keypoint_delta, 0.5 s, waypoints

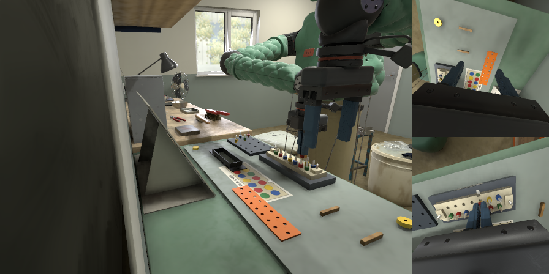R 298 248 624, 0 100 0, 35 0 -94, 5. L 217 121 366, 0 100 0, -93 0 -35, 72. Base. Camera 1193, -1 30 95, 100 3 0

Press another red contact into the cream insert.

R500511500502499496499499505 L500500500 B500500500
